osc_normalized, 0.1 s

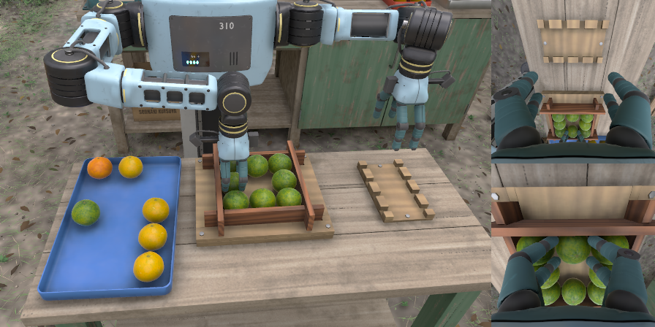R 382 36 76, 0 0 -100, -100 -1 0, 41, tips 19 -28 131, 19 29 131, -19 29 131, -19 -28 131. L 379 389 200, 0 0 -100, 100 1 0, 100, tips 19 58 131, 19 -58 131, -19 -58 131, -19 58 131. Base. Camera 1055 -17 692, -76 9 -65, 10 99 3

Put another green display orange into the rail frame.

[0.003, -0.019, 0.066, 0.000, 0.000, 0.000, -0.05, 0.000, 0.000, 0.000, 0.000, 0.000, 0.000, 0.000, 0.000, 0.000, 0.000, 0.000, 0.000, 0.000, 0.000, 0.000, 0.000, 0.000, 0.000, -0.78, 0.000, 0.000, 0.000, 0.000, 0.000, 0.000, 0.000, 0.000, 0.000, 0.000, 0.000, 0.000, 0.000, 0.000, 0.000]
